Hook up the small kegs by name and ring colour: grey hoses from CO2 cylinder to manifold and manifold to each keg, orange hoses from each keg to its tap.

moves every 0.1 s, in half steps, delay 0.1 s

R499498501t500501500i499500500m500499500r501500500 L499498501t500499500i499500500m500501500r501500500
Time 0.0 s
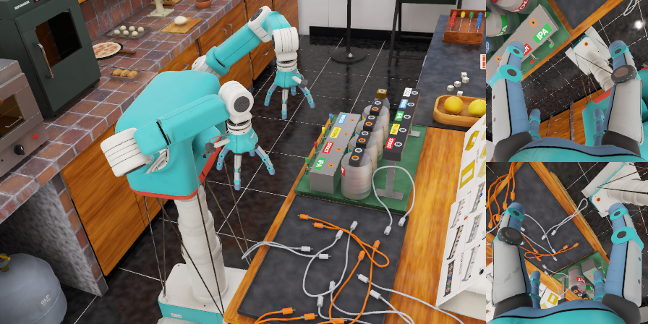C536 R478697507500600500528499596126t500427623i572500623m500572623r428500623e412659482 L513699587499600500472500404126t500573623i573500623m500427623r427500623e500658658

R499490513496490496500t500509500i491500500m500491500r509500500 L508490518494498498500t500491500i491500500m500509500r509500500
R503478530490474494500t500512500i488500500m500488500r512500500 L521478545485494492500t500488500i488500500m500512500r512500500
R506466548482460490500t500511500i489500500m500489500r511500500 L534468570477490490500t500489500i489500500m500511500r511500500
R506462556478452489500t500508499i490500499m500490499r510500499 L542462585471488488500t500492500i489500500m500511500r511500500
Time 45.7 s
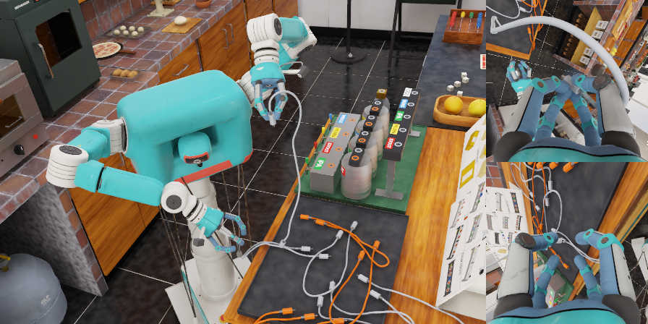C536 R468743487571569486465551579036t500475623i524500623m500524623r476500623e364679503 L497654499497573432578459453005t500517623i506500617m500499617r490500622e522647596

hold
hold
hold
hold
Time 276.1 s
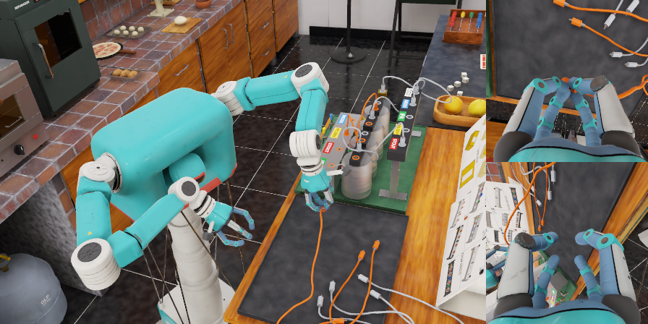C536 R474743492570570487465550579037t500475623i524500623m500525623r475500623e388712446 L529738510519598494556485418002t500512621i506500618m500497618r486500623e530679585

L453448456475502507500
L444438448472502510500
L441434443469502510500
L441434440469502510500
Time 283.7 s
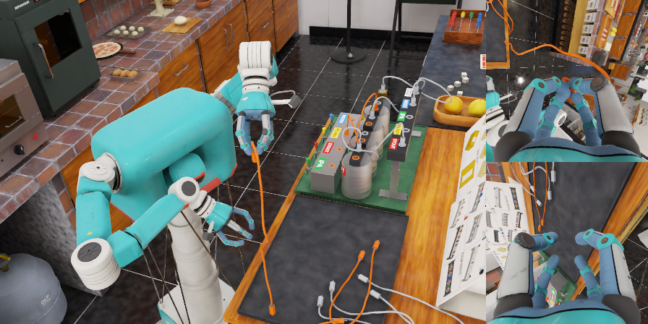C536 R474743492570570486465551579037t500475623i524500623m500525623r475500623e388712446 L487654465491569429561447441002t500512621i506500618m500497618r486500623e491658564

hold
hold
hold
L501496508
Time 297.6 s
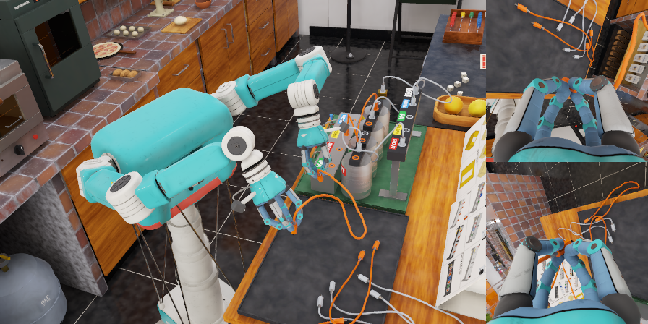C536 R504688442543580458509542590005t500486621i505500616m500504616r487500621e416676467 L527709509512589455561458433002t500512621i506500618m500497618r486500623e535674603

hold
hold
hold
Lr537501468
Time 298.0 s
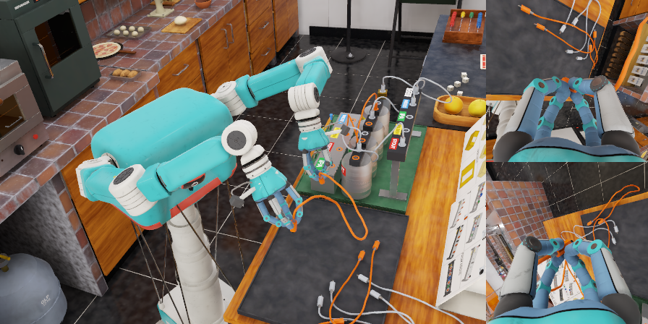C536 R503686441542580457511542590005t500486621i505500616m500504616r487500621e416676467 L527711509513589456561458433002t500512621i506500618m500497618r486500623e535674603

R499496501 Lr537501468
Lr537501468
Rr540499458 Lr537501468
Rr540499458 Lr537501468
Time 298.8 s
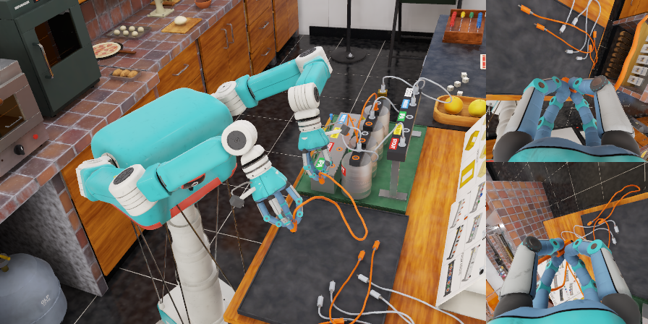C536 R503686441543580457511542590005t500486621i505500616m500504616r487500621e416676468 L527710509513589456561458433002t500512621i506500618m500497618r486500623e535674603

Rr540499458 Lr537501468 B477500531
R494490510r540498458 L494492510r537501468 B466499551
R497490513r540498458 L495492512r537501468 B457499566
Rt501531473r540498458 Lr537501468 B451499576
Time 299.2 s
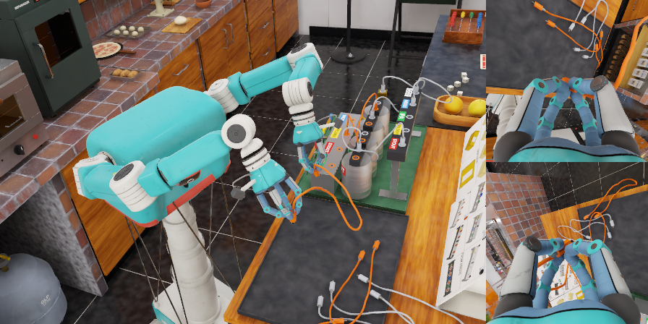C536 R504686452545580460506542590005t500486621i505500616m500504616r487500621e416676474 L524710522515589457565458436002t500512621i506500618m500497618r486500623e526674616

R500500500t501531473r540498458 L499498501r537501468 B449500583
Rt501531473r540498458 Lr537501468 B451502583
Rt501531473r540498458 L500498500r537501468 B456503580
Rt501531473r540498458 Lr537501468 B465505573
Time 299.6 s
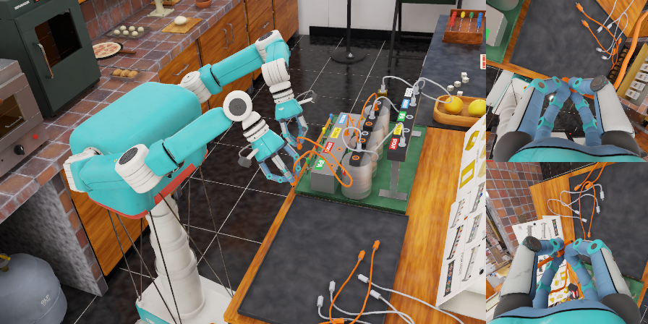C536 R506685486552580468490543590005t500486621i505500616m500504616r487500621e416676492 L513710558523589460575458449002t500512621i506500618m500497618r486500623e495674654

Rt501531473r540498458 L504500498r537501468 B476506560
Rt501531473r540498458 Lr537501468 B488507545
R503500497t501531473r540498458 L504500496r537501468 B496508533
Rt501531473r540498458 Lr537501468 B498509530
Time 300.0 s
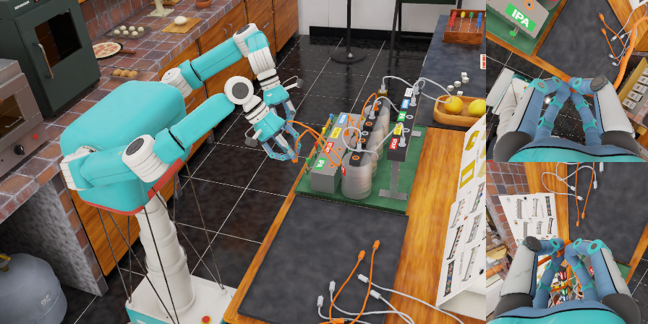C536 R510685503555579474480543588005t500486621i505500616m500504616r487500621e420676498 L509710576527589463580458458002t500512621i506500618m500497618r486500623e485674666

R498498496t501531473r540498458 Lr537501468 B499510537
R493494502501500499500t501531473r540498458 Lr537501468 B499511550
Rt501531473r540498458 Lr537501468 B500513557
R503498500t501531473r540498458 L501500501r537501468 B500515565
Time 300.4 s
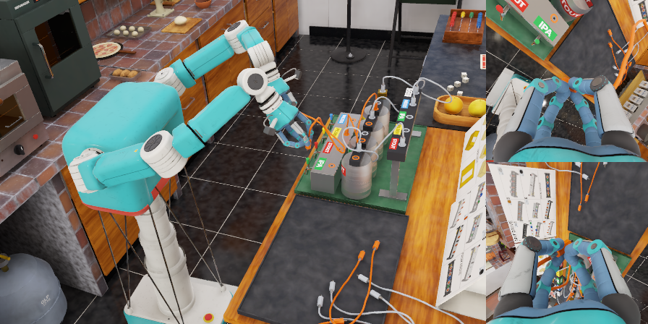C536 R522685521558579482468542585005t500486621i505500616m500504616r487500621e435676504 L511710592532589467585458469002t500512621i506500618m500497618r486500623e472674681

Rt501531473r540498458 Lr537501468 B501517567
Rt501531473r540498458 L499498501r537501468 B501519564
Rt501531473r540498458 Lr537501468 B501522556
Rt501531473r540498458 Lr537501468 B502525549
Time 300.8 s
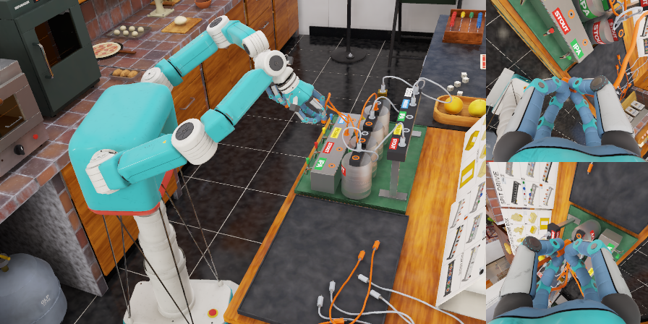C536 R534686547560580493453542577005t500486621i505500616m500504616r487500621e449676513 L510710615537589473590458486002t500512621i506500618m500497618r486500623e457674693

Rt501531473r540498458 Lr537501468 B503526541
Rt501531473r540498458 Lr537501468 B504528525
R500498497t501531473r540498458 Lr537501468 B506530509
Rt501531473r540498458 L497496495r537501468 B513530508
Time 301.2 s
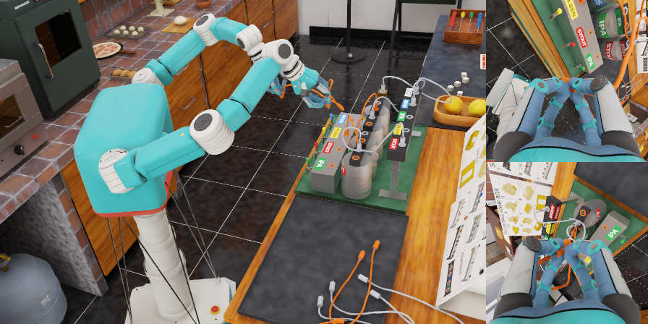C536 R540686567560580501443542571005t500486621i505500616m500504616r487500621e461676523 L507711631540589479591458498002t500512621i506500618m500497618r486500623e444674702

R494496500t501531473r540498458 Lr537501468 B526531511
Rt501531473r540498458 Lr537501468 B540532518
Rt501531473r540498458 Lr537501468 B551531528
Rt501531473r540498458 L504500501r537501468 B558531536
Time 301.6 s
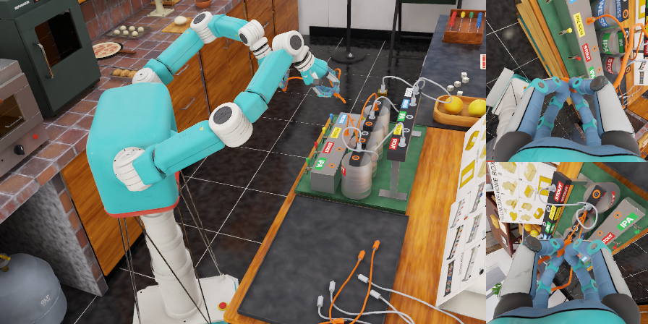C536 R554686585560579508436542564005t500486621i505500616m500504616r487500621e485676534 L515710645542589483591458507002t500512621i506500618m500497618r486500623e446674711

R499496501t501531473r540497458 Lr537501468 B560532537
Rt501531473r540497458 Lr537501468 B558533532
Rt501531473r540497458 Lr537501468 B551534525
Rt501531473r540497458 Lr537501468 B540535514
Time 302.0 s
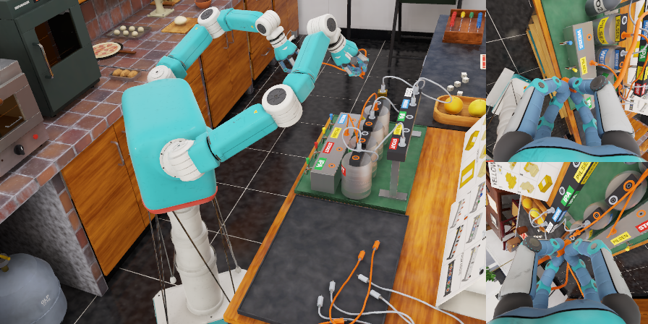C536 R579686617558580518426542552005t500486621i505500616m500504616r487500621e518676555 L530711670545589491588458523002t500512621i506500618m500497618r486500623e450674722

Rt501531473r540497458 Lr537501468 B527536499
R488490492t501531473r540497458 Lr537501468
Rt501531473r540497458 Lr537501468
Rt501531473r540497458 Lt500476482i473500476m500525477r538501466
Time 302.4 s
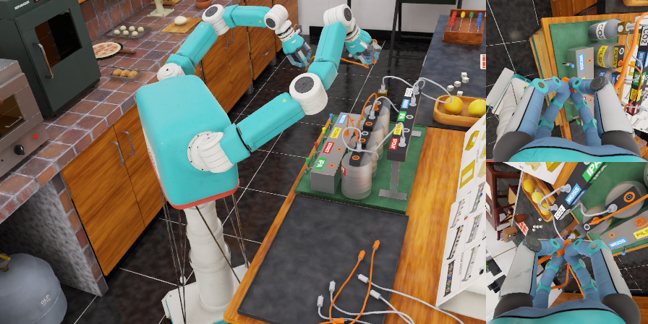C536 R587686623558580518425542551005t500486621i505500616m500504616r487500621e524676555 L537711675545589491588458524002t500512621i506500618m500497618r486500623e458674724

R497500503t501531473r540497458 Lr538501466
Rt501531473r540497458 Lt500477484i474500478m500524479r537501468
R499498501t501531473r540497458 Lr537501468
Rt501531473r540497458 Lr537501468
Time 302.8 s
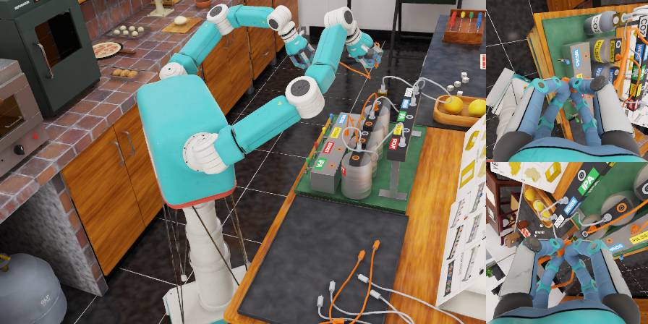C536 R587686622557580519425542551005t500486621i505500616m500504616r487500621e524676556 L537711675545589491588458524002t500512621i506500618m500497618r486500623e457674724

Rt501531473r540497458 Lr537501468
Rt501531473r540497458 Lr537501468
Rt501531473r540497458 Lr537501468
Rt501531473r540497458 Lr537501468 B500500500
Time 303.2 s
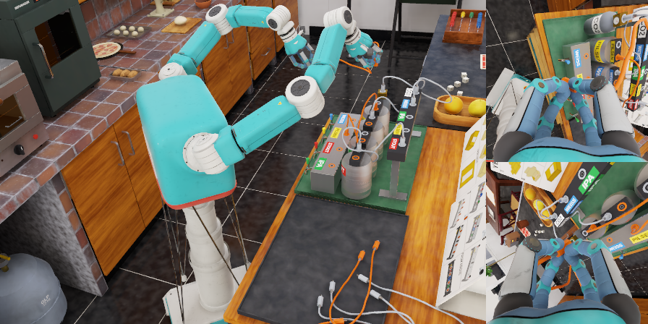C536 R587686622557580519425542551005t500486621i505500616m500504616r487500621e524676557 L537710675545589491588458524002t500512621i506500618m500497618r486500623e457674724

Rt501531473r540497458 Lr537501468
Rt501531473r540497458 Lr537501468
Rt501531473r540497458 Lr537501468
Rt501531473r540497458 Lr537501468
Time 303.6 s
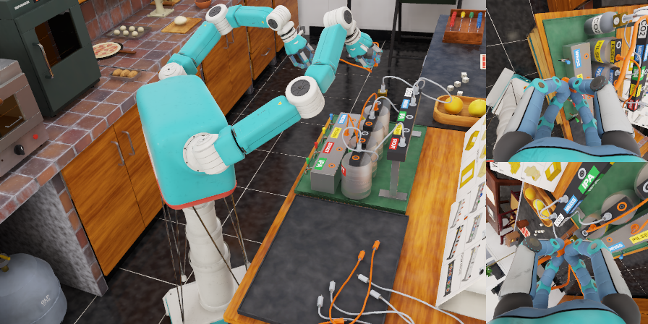C536 R587686622558580519425542551005t500486621i505500616m500504616r487500621e524676557 L537710675545589491588458524002t500512621i506500618m500497618r486500623e457674724

Rt501531473r540497458 Lr537501468
Rt501531473r540497458 L509506490497500497500r537501468
Rt501531473r540497458 L530522476492498491500r537501468
Rt501531473r540497458 L552538463488496487500r537501468
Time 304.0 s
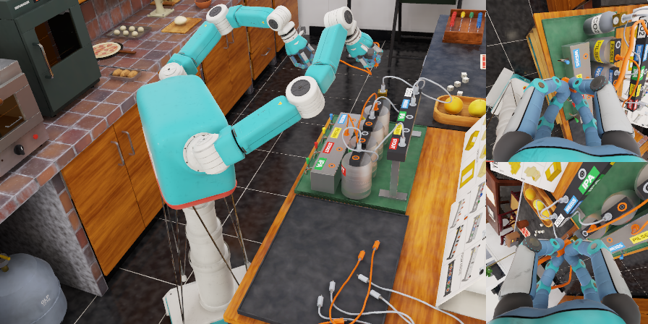C536 R587686622558580519425542551005t500486621i505500616m500504616r487500621e524676557 L539712673546588490587457525002t500512621i506500618m500497618r486500623e459676723

Rt501531473r540497459 L567550452483494483500r537501468
Rt501531473r540497459 L572556446482494481500r537501468
Rt501531473r540497459 L575560443480496480500t501476482i472500475m500525476r538501465
Rt501531473r540497459 L576562444479496481500t501473478i469500470m500528471r541501459
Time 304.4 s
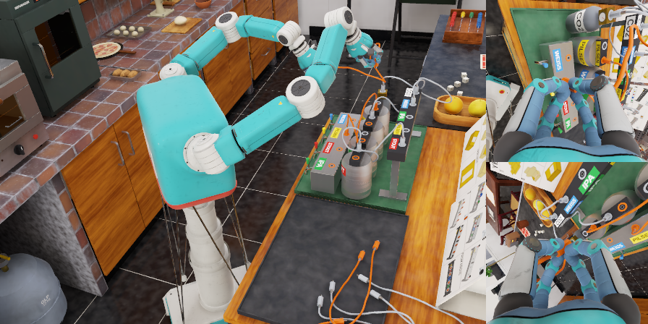C536 R587686622557580519425542551005t500486621i505500616m500504616r487500622e524676557 L554723662557580482580451534002t500512621i506500618m500497618r486500623e469686718

Rt501531473r540497459 L573566447481496483500t501470474i467500464m500531465r543501453
Rt501531473r540497459 L558574458485496487500t501469473i466500462m500532463r544501450
Rt501531473r540497459 L538582472491498492500r544501450
Rt501531473r540497459 L520574486r544501450e515542484
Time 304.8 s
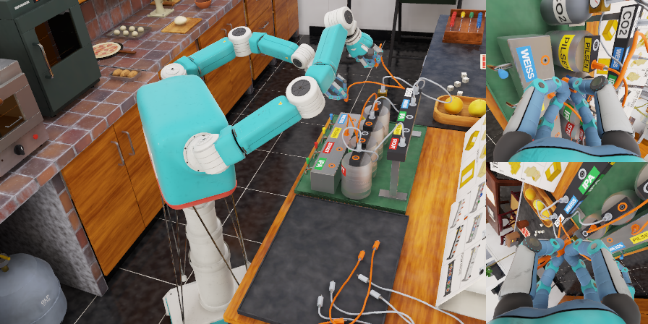C536 R587686622557580519425542551005t500486621i505500616m500504616r487500622e524676557 L568737652565571474574447542002t500512621i505500618m500497617r486500623e476696712

Rt501531473r540497459 L510556495500500497500t501471476i468500466m500530467r542501455
Rt501531473r540497459 L504532498t501476482i472500475m500525476r538501465
Rt501531473r540497459 L500512497t501477484i474500478m500523479r537502468
Rt501531473r540497459 Lr537502468
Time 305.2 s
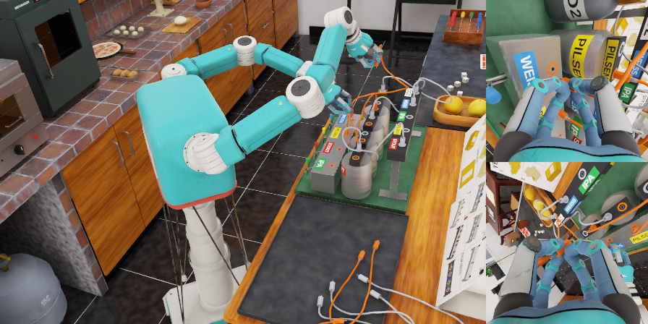C536 R587686622557580519425542551005t500486621i505500616m500504616r487500622e524676557 L572750651567569473573447543002t500512621i506500618m500497618r486500623e478704709

Rt501531473r540497459 L497496500r537502468
Rt501531473r540497459 Lr537502468
Rt501531473r540497459 Lr537502468
Rt501531473r540497459 Lr537502468
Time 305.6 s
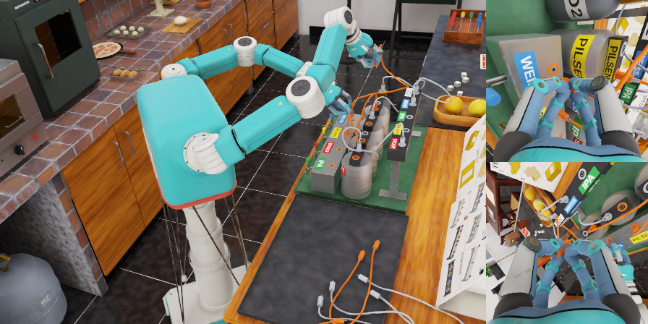C536 R587686622557580519425542551005t500486621i505500616m500504616r487500622e524676557 L572751651567569473573447543002t500512621i506500618m500497618r486500623e478704709

Rt501531473r540497459 Lr537502468
Rt501531473r540497459 L500500503r537502468
Rt501531473r540496459 L506508508r537502468
Rt501531473r540496459 L509514511501500501500r537502468
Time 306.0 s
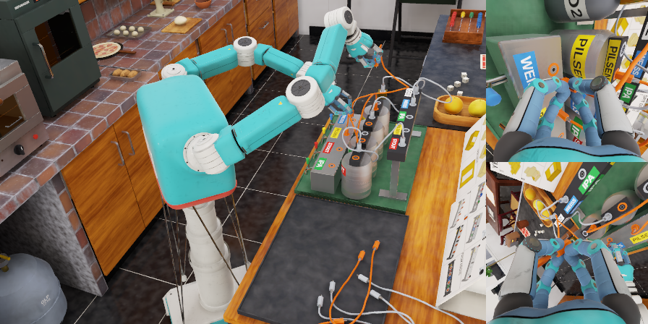C536 R587686622557580519425542551005t500486621i505500616m500504616r487500622e524676557 L572751651567569473572447543002t500512621i506500618m500497618r486500623e478704709

Rt501531473r540496459 L506514508r537502468
Rt501531473r540496459 L503510503r537502468
Rt501531473r540496459 L500508500501500499500r537502468
Rt501531473r540496459 L497508500r537502468
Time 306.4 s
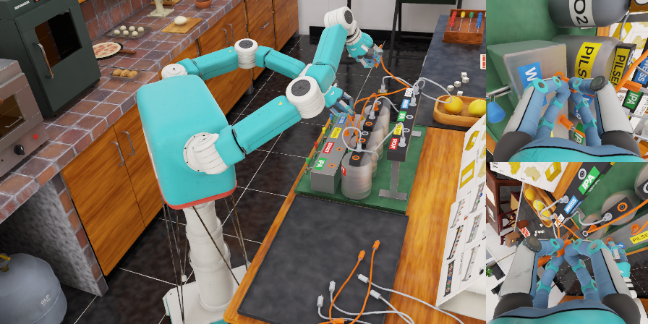C536 R587686622557580519425542551005t500486621i505500616m500504616r487500622e524676557 L574754653567570474573447543002t500512621i506500618m500497618r486500623e479706708

Rt501531473r540496459 L496510499r537502468
Rt501531473r540496459 L497514500t501474480i471500472m500527473r540501462
Rt501531473r540496460 L497518500t501472476i468500467m500530468r542501456
Rt501531473r540496460 L497520500t501469473i466500462m500532463r544501450
